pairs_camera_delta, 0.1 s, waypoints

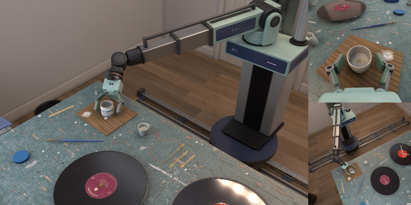R -192 34 1340, -18 92 -35, -97 -12 19, 82. Camera 879, -3 -78 -62

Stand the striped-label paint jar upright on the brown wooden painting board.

position x=+1 y=-9 z=+0 rotation rx=+0.6 ry=+0.3 rz=+0.0
